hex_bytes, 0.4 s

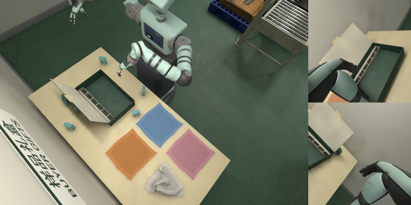R -420 861 966, 0 100 0, -69 0 -72, 81, tips 13 -10 103, 18 89 104, 3 90 105. L -103 925 626, 8 99 14, 87 -14 47, 81, tips 13 10 103, 18 -89 104, 3 -90 105. Base. Camera 1257, 7 91 41, 100 -7 0

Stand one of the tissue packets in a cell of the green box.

8037FC7FD80080080000080080080080080080080080080071F840BB67DE93FB92000800800800800800800800800800800800800
